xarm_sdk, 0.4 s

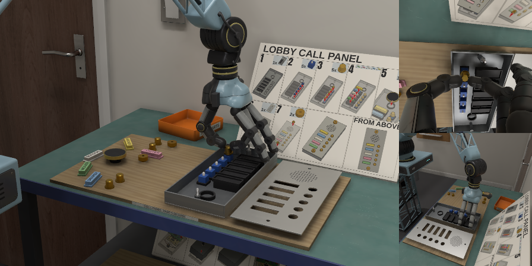R 713 -264 56, 0 -7 -100, -1 -100 7, 9, tips 0 -18 158, 30 105 171, 0 14 160, -30 105 171. Camera -432 -747 557, 84 41 -35, 44 -90 1
arm.set_servo_cartesian([713.0, -263.5, 56.2, 175.8, -0.1, -0.8])
arm.set_gripper_position(52)
arm.move_thumb(0.0, -18.2, 157.9)
arm.move_index(30.3, 104.7, 170.7)
arm.move_middle(0.0, 14.4, 160.0)
arm.move_ring(-30.3, 105.2, 171.0)

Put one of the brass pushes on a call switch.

arm.set_servo_cartesian([713.8, -263.4, 53.6, 175.8, -0.1, -0.8])
arm.set_gripper_position(0)
arm.move_thumb(0.0, -15.6, 156.6)
arm.move_index(30.3, 104.6, 170.7)
arm.move_middle(0.0, 10.7, 158.1)
arm.move_ring(-30.3, 105.1, 171.1)
